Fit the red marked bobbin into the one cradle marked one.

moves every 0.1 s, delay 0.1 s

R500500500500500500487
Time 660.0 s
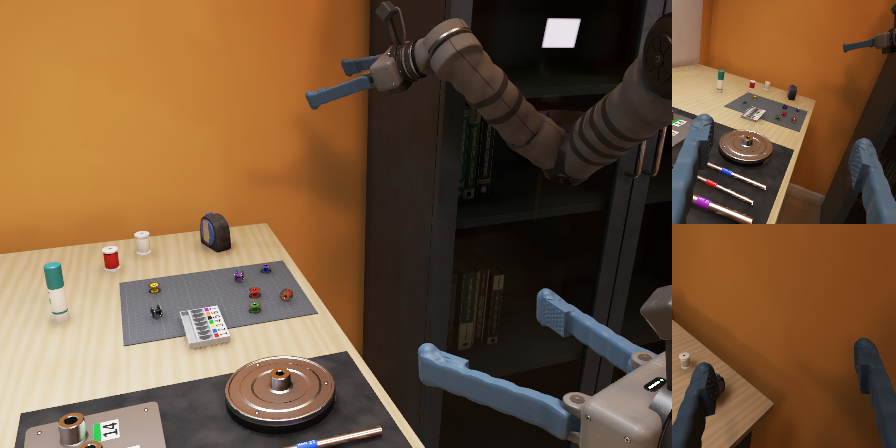C520 R494540548421529555546469583124e607573534 L530567367445507583583493555124e636571268

R498503496
R495509491499499500474
R490518481497498500500
R485526472495496500474
R480534463494495500500
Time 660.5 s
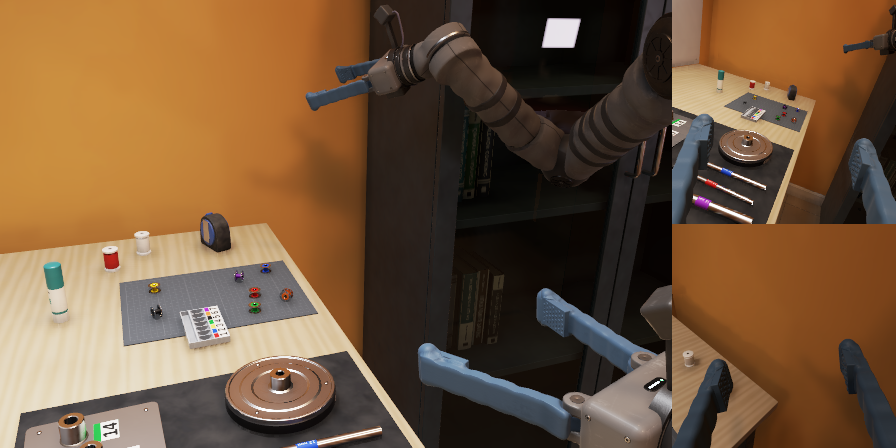C520 R492544544421530553545470584093e606574533 L530567367445507583583493555124e636571268

R477539457493494500487e490516485
R476543454493494499500e488519481
R475544452492494499487
R475544452492494499500
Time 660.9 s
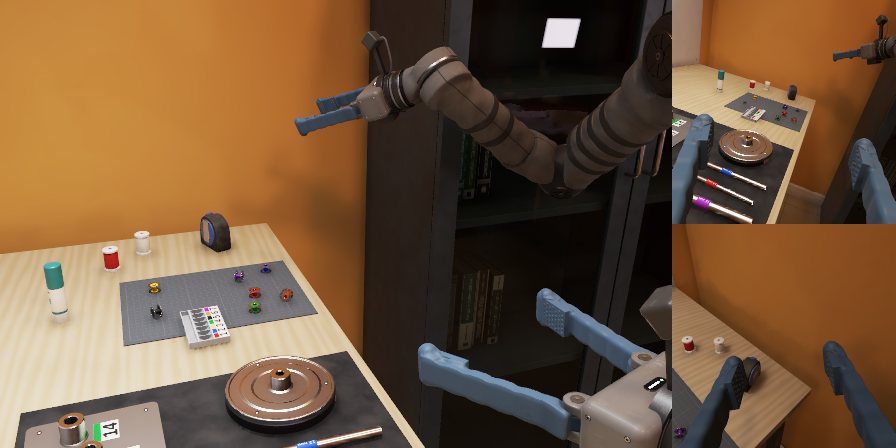C520 R484557530418534546540476589066e602580527 L530567367445507583583493555124e636571268

R475544452492494500487
R475544452492493500500e490518478
R476544452492493500486e490518476
R476544453492493500500e490517476
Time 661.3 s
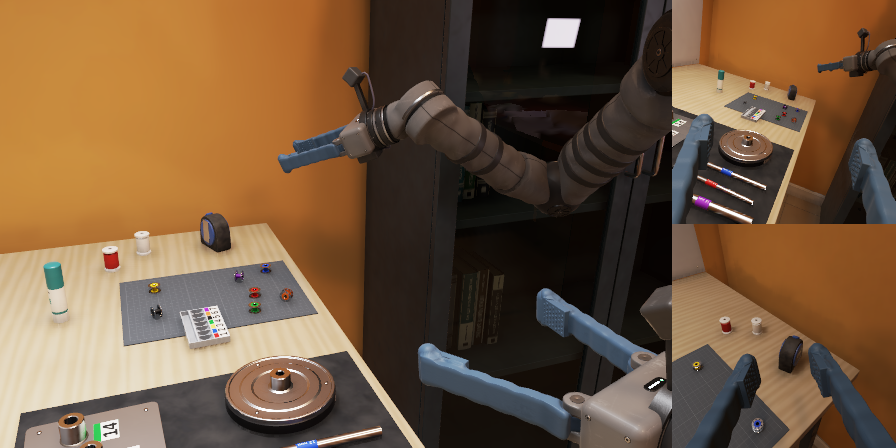C520 R476572514415538537534485593041e598586520 L530567367445507583583493555124e636571268

R476545453492493499500e490516476
R476546454493493499500
R477549456493494500500
R481550462493494500500
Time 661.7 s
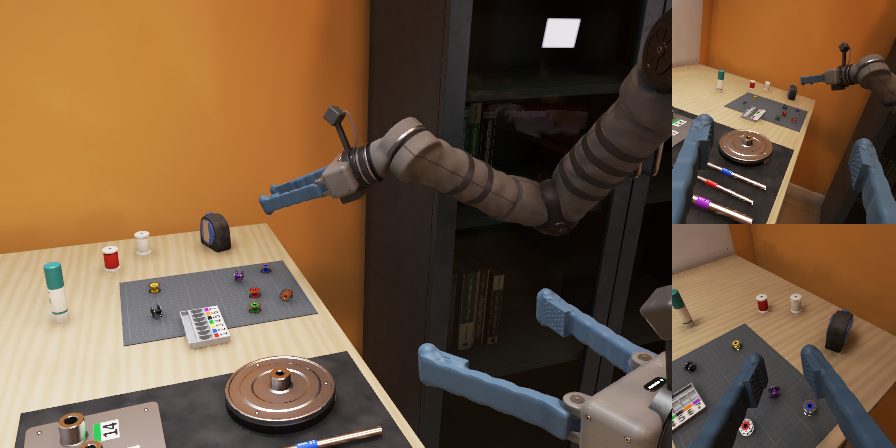C520 R468587499413542527526492596032e595591511 L530567367445507583583493555124e636571268

R485552469494495500500
R491546480495496500500
R495538489497497500500
R499525496
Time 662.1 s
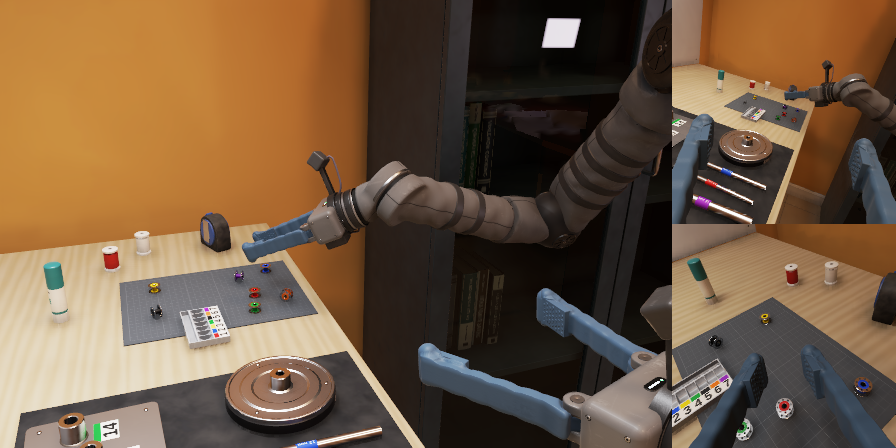C520 R463603489412544520522499598032e595594508 L530567367445507583583493555124e636571268

hold
R500505500
Re501502498
hold
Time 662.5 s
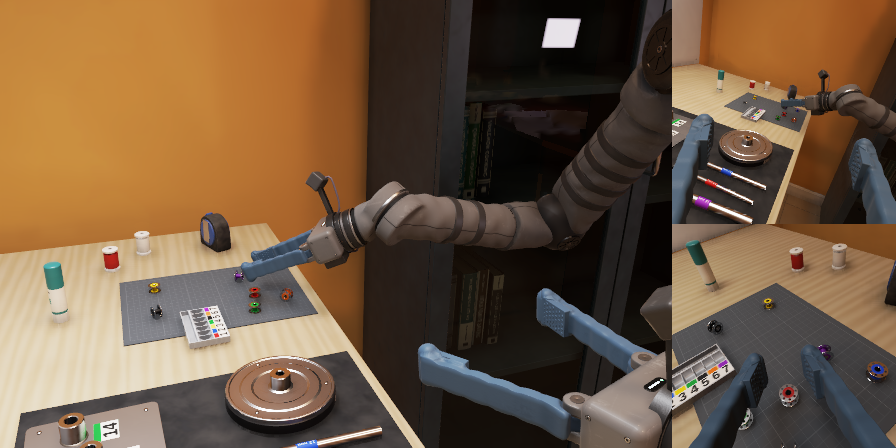C520 R463608488412544519521500598032e596594508 L530567367445507583583493555124e636571268

hold
hold
R500506500
R501513499
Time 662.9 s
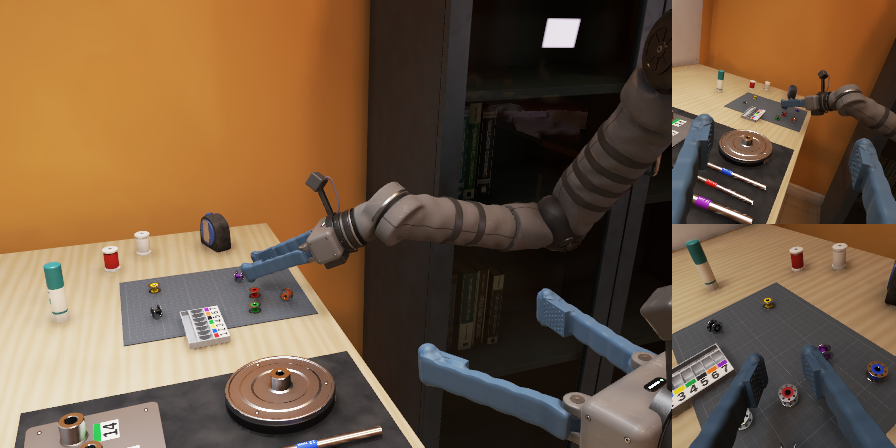C520 R463608488412544519520500598032e596595507 L530567367445507583583493555124e636571268

R501520498
R501522498
R501519499
R501515499
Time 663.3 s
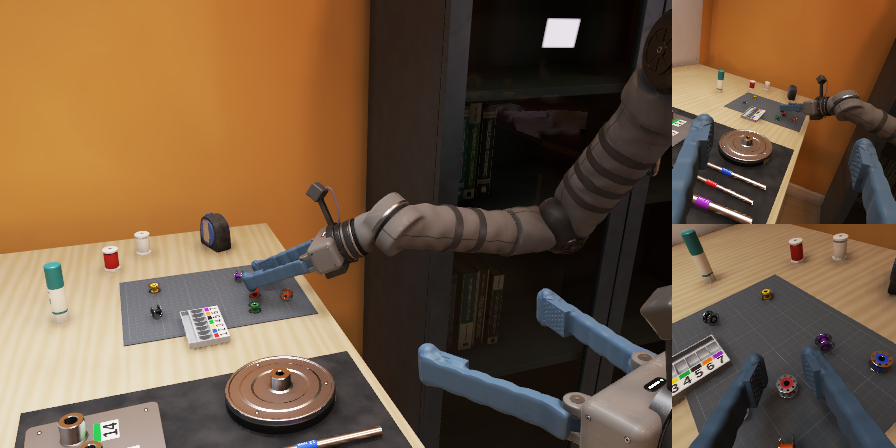C520 R463614488412544519520500598032e598596506 L530567367445507583583493555124e636571268

hold
R500504500
hold
hold
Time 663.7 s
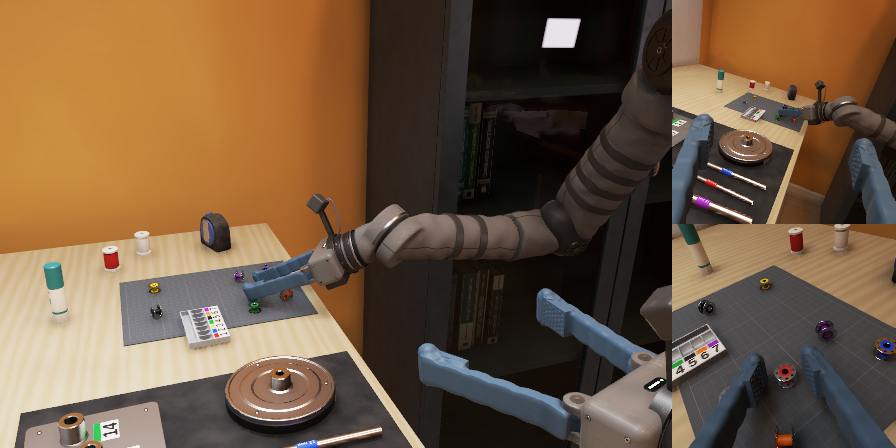C520 R463617488412544519520500598032e598596505 L530567367445507583583493555124e636571268

hold
R500500500499500500485
hold
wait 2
R500500500500500500497
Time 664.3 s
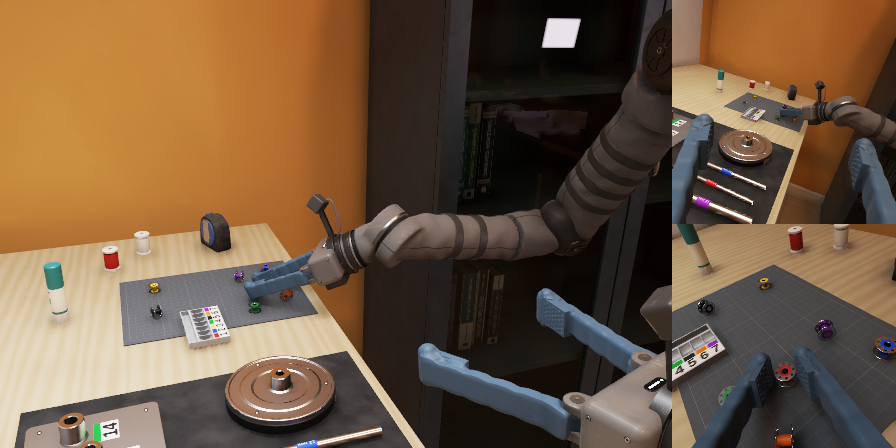C520 R463617488412544518520500598019e598596506 L530567367445507583583493555124e636571268

hold
hold
R499480500504497504500
R498462499508493508500e503491516
R496456499512489512500
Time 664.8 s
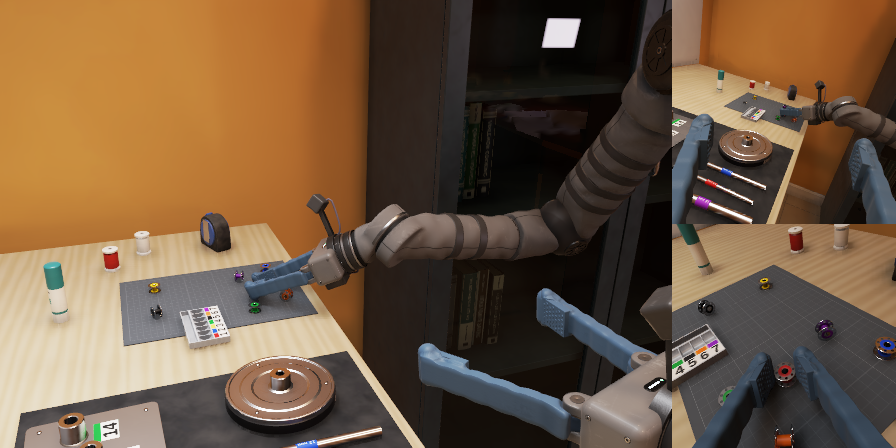C520 R463614488411542518519499598019e598595508 L530567367445507583583493555124e636571268

R495465498514488514500
R494474498515487516500
R494480497515486516500
R494482496515486516500
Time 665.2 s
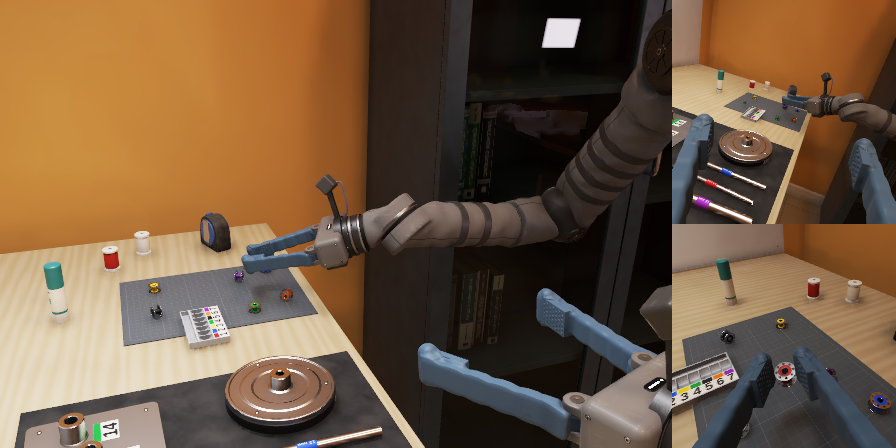C520 R461602487404525511507485599019e601591514 L530567367445507583583493555124e636571268

R493483495515485516500
R493484493514484515500
R492486491513483514500
R490488487512481513500
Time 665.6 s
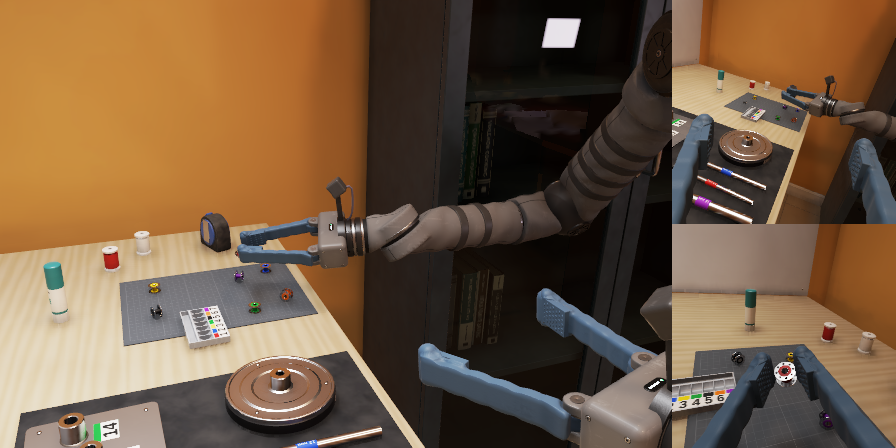C520 R459596485400506496494469595019e603590516 L530567367445507583583493555124e636571268

R489491483512480511500
R488493480511478509500
R487495477510477506500
R486497474508476504500
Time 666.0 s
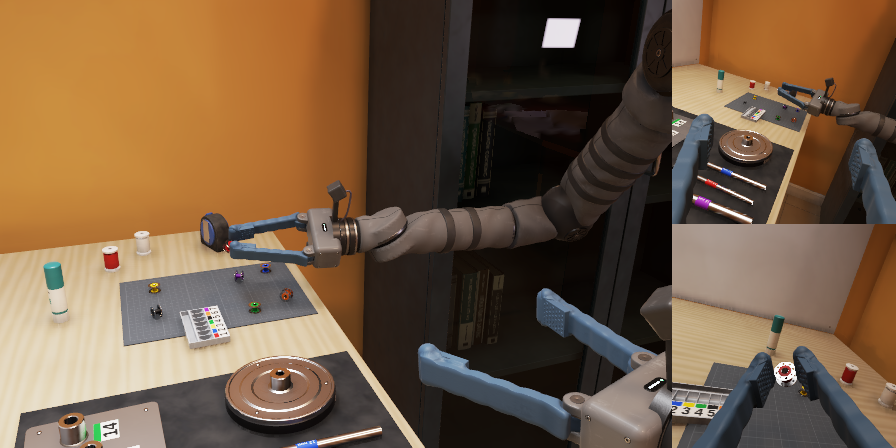C520 R455593480404496474478455586019e599592512 L530567367445507583583493555124e636571268

R486499472508476502500e465485506
R486501471507475501500e460480507
R485502470507475500500
R485504470506475498500
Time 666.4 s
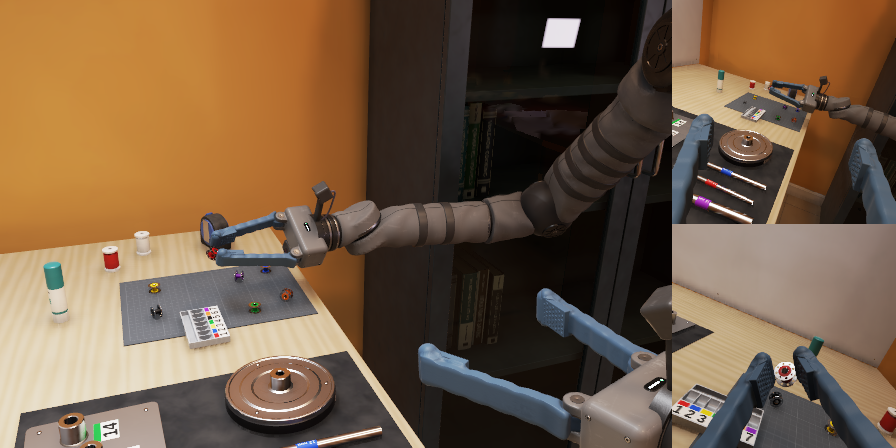C520 R450593470415497448457447573019e587587513 L530567367445507583583493555124e636571268

R486505469506475497500
R487506470507475495500
R488506471509476494500
R489507472511477493500
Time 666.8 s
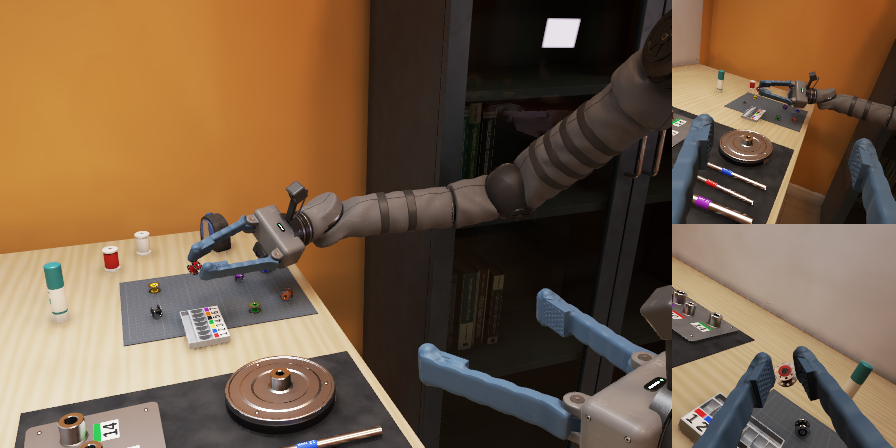C520 R445595460433504426437444554019e569578511 L530567367445507583583493555124e636571268

R491508474512478493500
R494509476514480492500
R497510480516481491500
R500511484518484490500
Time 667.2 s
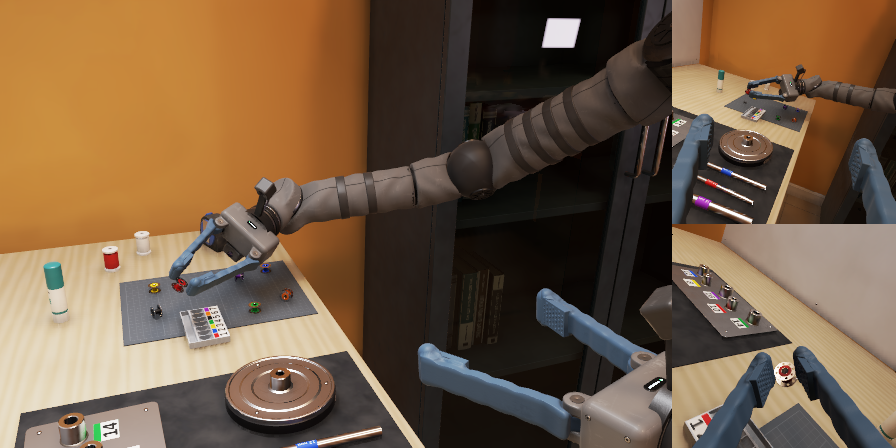C520 R443598451454519413423443529019e552566505 L530567367445507583583493555124e636571268

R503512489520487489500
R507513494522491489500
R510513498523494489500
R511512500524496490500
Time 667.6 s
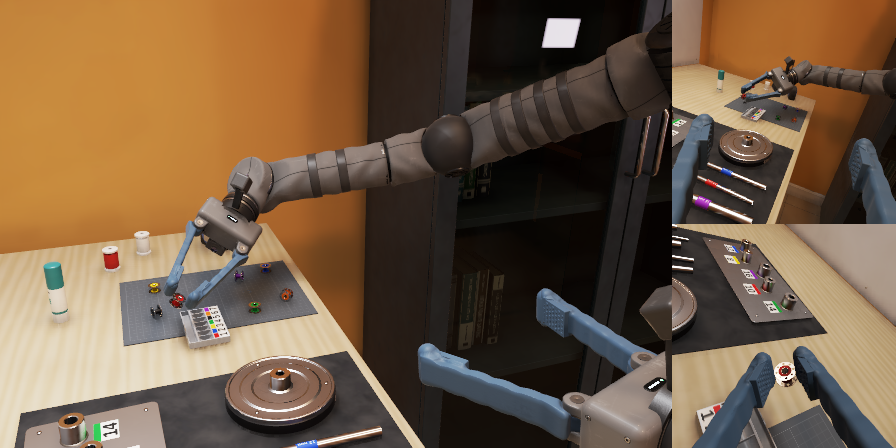C520 R444602448470543415414450505019e545556503 L530567367445507583583493555124e636571268

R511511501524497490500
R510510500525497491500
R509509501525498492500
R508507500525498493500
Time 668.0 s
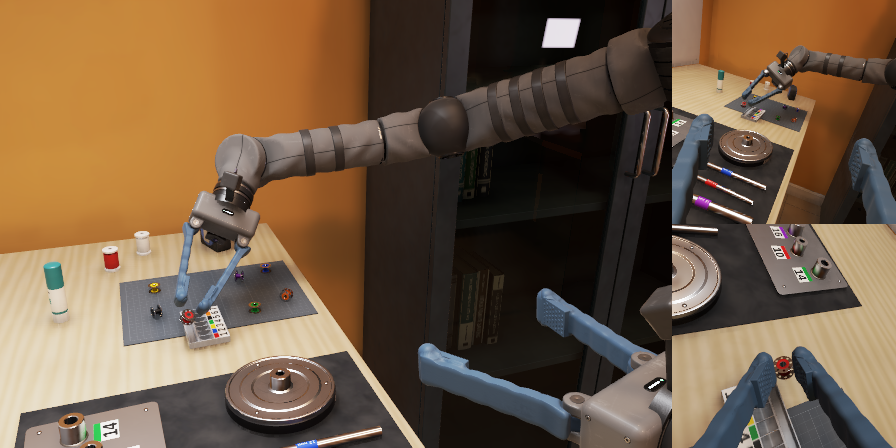C520 R447606448479568429409460489016e543549505 L530567367445507583583493555124e636571268

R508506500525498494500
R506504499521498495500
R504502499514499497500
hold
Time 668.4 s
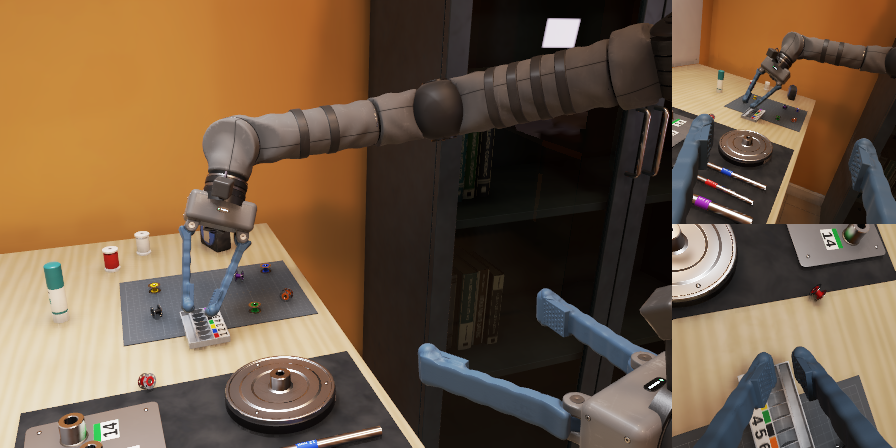C520 R450608448485585450407471478016e539543503 L530567367445507583583493555124e636571268

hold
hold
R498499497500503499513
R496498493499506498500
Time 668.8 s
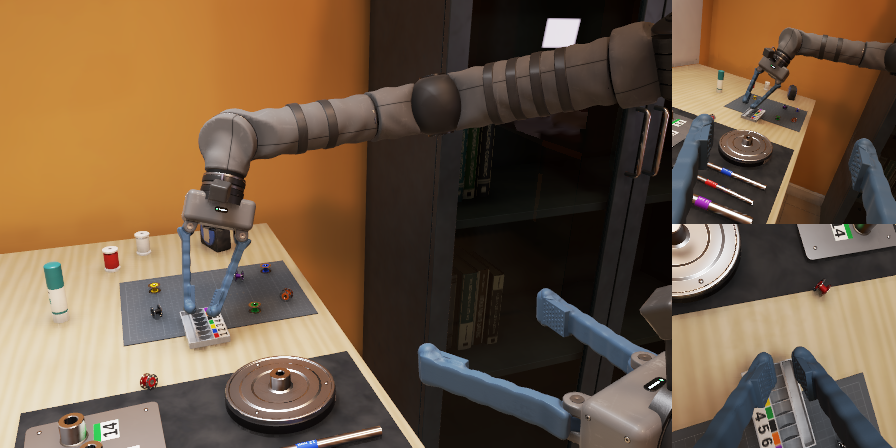C520 R450608448486587453407472477016e539542502 L530567367445507583583493555124e636571268

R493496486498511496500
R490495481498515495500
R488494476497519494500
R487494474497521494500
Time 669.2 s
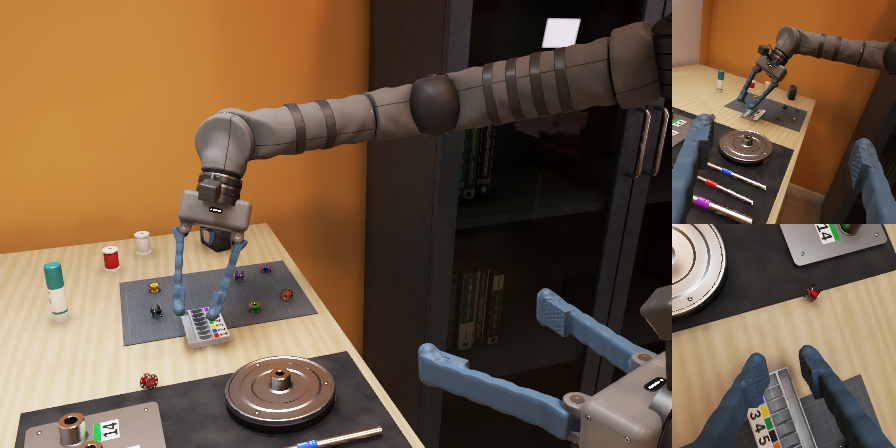C520 R448607443484587453403476490029e537542499 L530567367445507583583493555124e636571268

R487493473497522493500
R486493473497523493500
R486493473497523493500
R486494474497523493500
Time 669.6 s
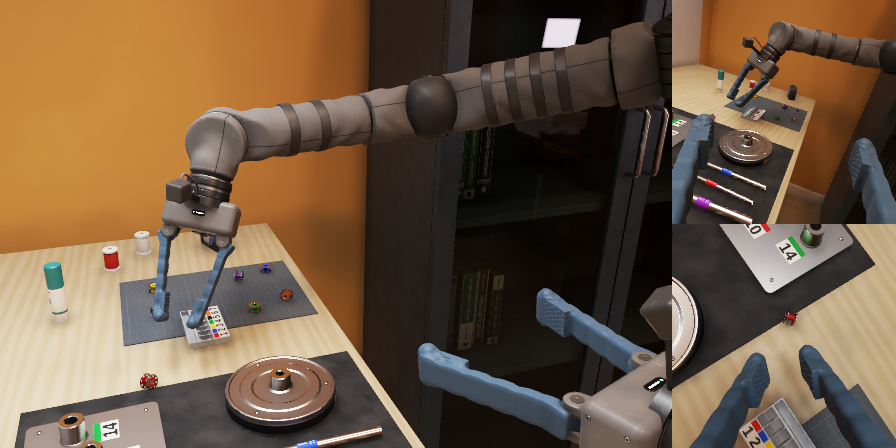C520 R443604434479587455402485515029e534542493 L530567367445507583583493555124e636571268

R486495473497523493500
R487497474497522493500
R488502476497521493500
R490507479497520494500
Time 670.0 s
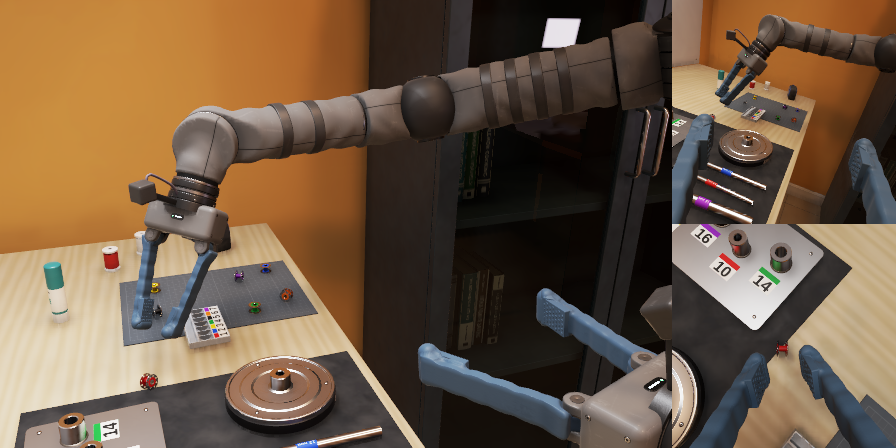C520 R439603425475587458409494541029e531541484 L530567367445507583583493555124e636571268

R492514486498516495500
R495518492499511497500
R498515497
hold
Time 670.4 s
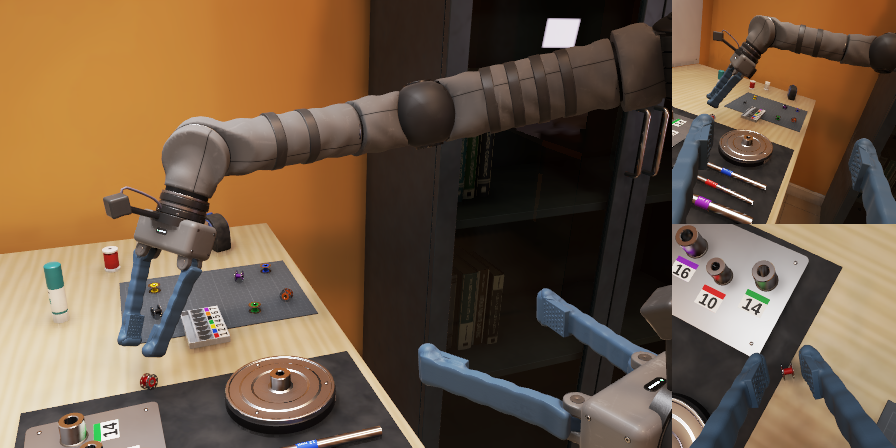C520 R436607421473588460417500556029e531543479 L530567367445507583583493555124e636571268

hold
hold
R500507500500498500500
R501513500500496500500
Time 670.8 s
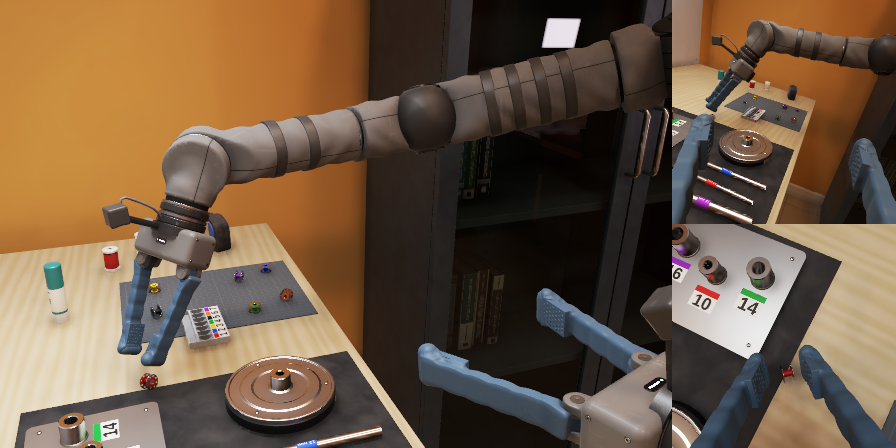C520 R436609421473588460417500556029e531543478 L530567367445507583583493555124e636571268

R501519499500494500500
R501521500500493500500
R501519500500493500500
R501514500
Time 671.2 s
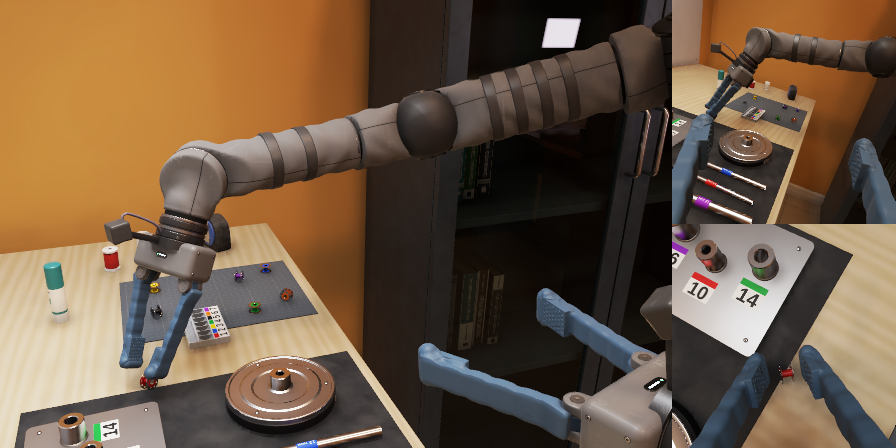C520 R436615421476588458413500550029e531545474 L530567367445507583583493555124e636571268

R500508500500497500500
hold
hold
hold
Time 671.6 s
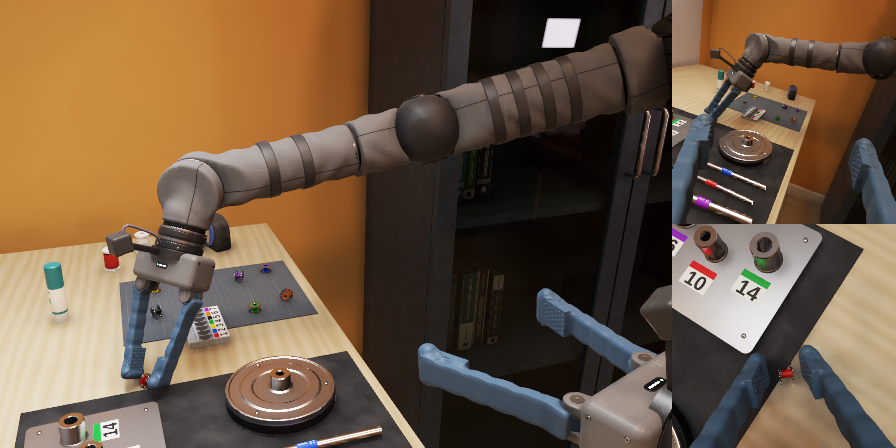C520 R436617421477588458412500548029e530545471 L530567367445507583583493555124e636571268

hold
R500500500500500500479
hold
hold
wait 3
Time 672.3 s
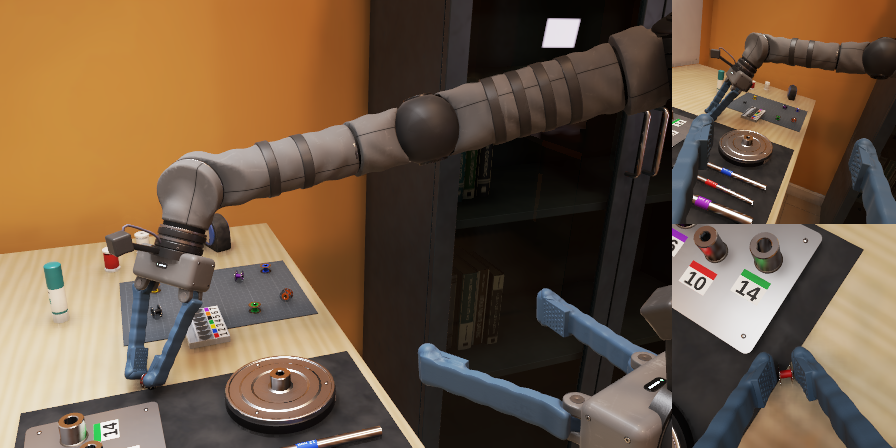C520 R436617421477588458412500548010e530545471 L530567367445507583583493555124e636571268

hold
R500500500500500500497
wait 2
R500493500500501500500
R500485501501502501500
R501475505502506502500
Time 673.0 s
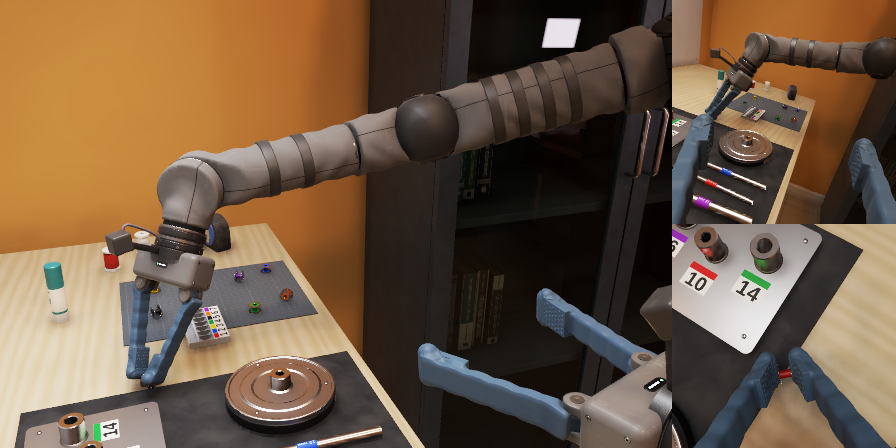C520 R436616421476588458413500549010e530545473 L530567367445507583583493555124e636571268

R504470511503510502500
R508476519504515503500
R512485525505518504500
R514494529506519504500
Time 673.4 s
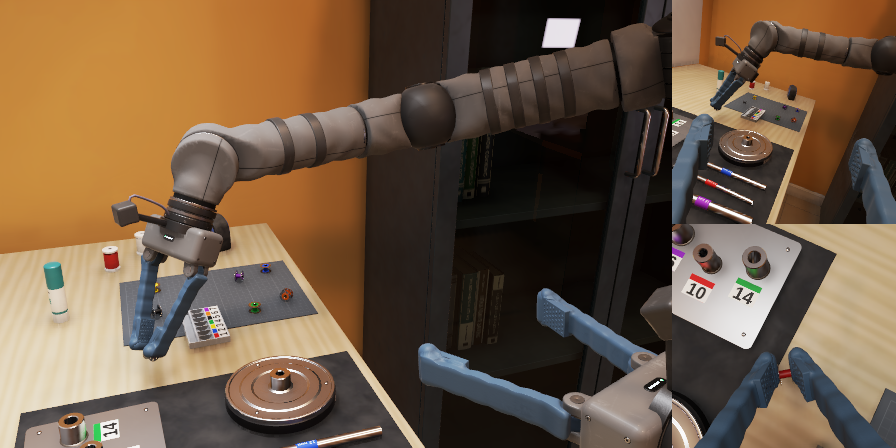C520 R438607426468588466421494561010e533543487 L530567367445507583583493555124e636571268

R515498530506520504500e515503538
R515498531505520504500
R515499531505520504500
R514498532506520505500
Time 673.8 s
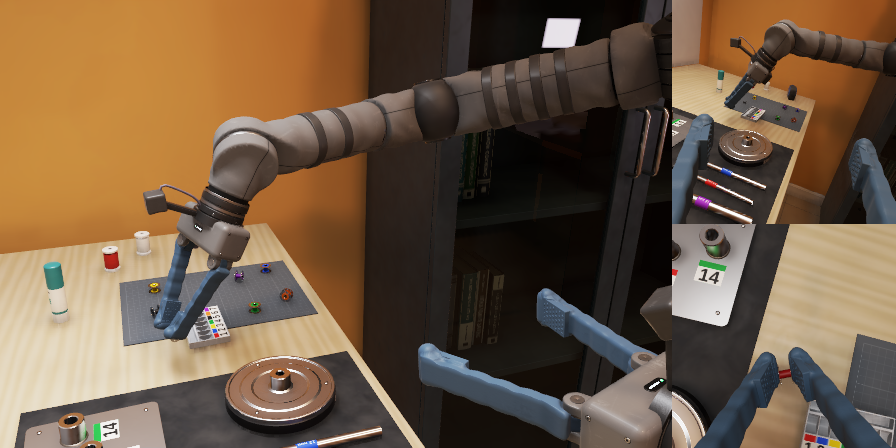C520 R443606436457588481437486577010e538543499 L530567367445507583583493555124e636571268

R515499531507520504500
R513501528506519504500
R511503525505518503500
R508508517504514503500
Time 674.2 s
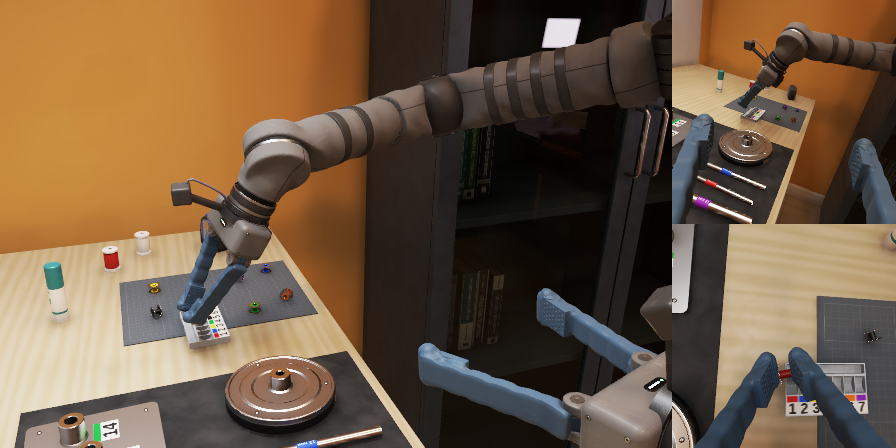C520 R448607446450587497456478587010e541543505 L530567367445507583583493555124e636571268

R505511511504510502500e499499499
R503510504
R500505501
R500502500501501500500
